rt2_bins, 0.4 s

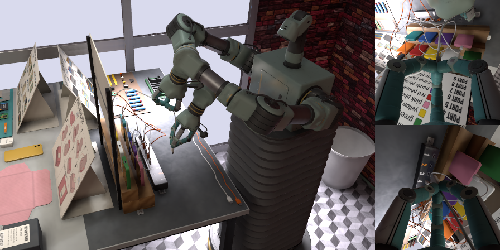R 496 -62 199, 49 -9 -87, 81 -32 49, 1, tips 0 -5 146, 9 5 148, -8 4 148. L 536 -62 385, 10 -43 -90, -25 86 -44, 0, tips 0 7 134, 7 -4 134, -6 -5 134. Base. Camera 1034 944 1116, -41 -70 -59, -87 49 3

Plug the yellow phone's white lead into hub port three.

0 128 127 132 194 118 126 255 128 128 128 128 128 128 128 128 128 128 127 123 128 128 128 221 128 146 135 146 118 137 109 117 137 128 128 128
